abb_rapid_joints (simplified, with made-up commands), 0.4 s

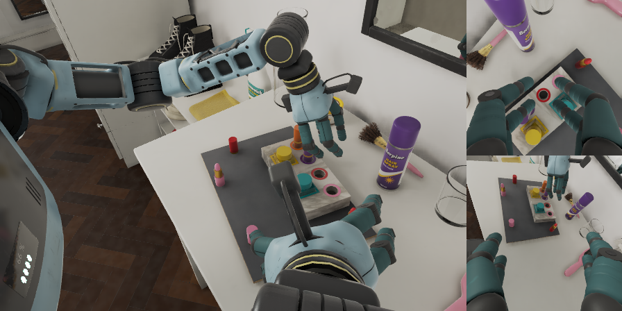R joints 28 36 -8 136 73 -94 62, 424 -110 252, 39 64 -67, 92 -23 32, 112, tips 19 -66 131, 19 66 131, -19 66 131, -19 -66 131. L joints 53 28 -41 90 55 -91 90, 588 131 128, 32 -26 -91, -64 -77 0, 28, tips 19 22 131, 19 -22 131, -19 -21 131, -19 20 131. Torso joints 622. Camera 305 -282 572, 16 71 -69, 95 -31 -10
T_ROB_R: MoveAbsJ [27.9,36.0,-7.9,136.2,72.9,-93.6,62.3], v10, fine, tool0;
T_ROB_R: g_MoveTo 111.7;
T_ROB_R: Set_thumb [18.6,-65.8,131.2];
T_ROB_R: Set_index [18.6,65.7,131.2];
T_ROB_R: Set_middle [-18.6,65.7,131.2];
T_ROB_R: Set_ring [-18.6,-65.7,131.2];
T_ROB_L: MoveAbsJ [53.0,28.4,-40.7,90.3,54.5,-90.6,89.7], v10, fine, tool0;
T_ROB_L: g_MoveTo 28.4;
T_ROB_L: Set_thumb [18.6,22.4,131.2];
T_ROB_L: Set_index [18.6,-22.2,131.0];
T_ROB_L: Set_middle [-18.6,-21.0,131.0];
T_ROB_L: Set_ring [-18.6,20.4,130.7];
Set_torso [622.4];

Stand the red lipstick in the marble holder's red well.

T_ROB_R: MoveAbsJ [27.8,36.0,-7.9,136.3,72.9,-93.6,62.3], v10, fine, tool0;
T_ROB_L: MoveAbsJ [55.3,15.8,-46.7,86.0,45.5,-88.8,100.9], v300, fine, tool0;
T_ROB_L: g_MoveTo 26.5;
T_ROB_L: Set_thumb [18.6,21.9,131.2];
T_ROB_L: Set_index [18.6,-21.8,131.1];
T_ROB_L: Set_middle [-18.6,-21.4,131.0];
T_ROB_L: Set_ring [-18.6,20.7,130.7];
